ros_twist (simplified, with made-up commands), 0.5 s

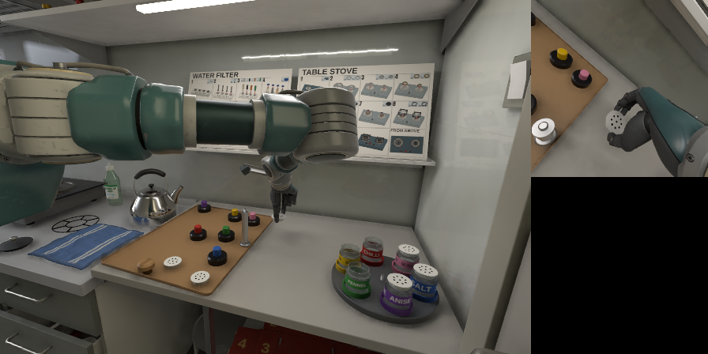R 597 -303 954, 0 1 -100, 100 5 0, 42, tips 15 16 124, 24 73 126, 6 73 125, -10 41 58, -22 41 52. Base. Camera -174 -502 1303, 92 29 -27, 31 -95 0

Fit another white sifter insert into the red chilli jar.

twist: {linear: {x: -0.045, y: -0.229, z: 0.022}, angular: {x: 0.00, y: 0.00, z: -0.12}}
gripper: {position: 0.027}
thumb: {thumb_x: 0.000, thumb_y: 0.000, thumb_z: 0.000}
index: {index_x: 0.000, index_y: 0.000, index_z: 0.000}
middle: {middle_x: 0.000, middle_y: 0.000, middle_z: 0.000}
ring: {ring_x: 0.000, ring_y: 0.000, ring_z: 0.000}
little: {little_x: 0.000, little_y: 0.000, little_z: 0.000}
cmd_vel: {linear: {x: 0.000, y: 0.000}, angular: {z: 0.000}}
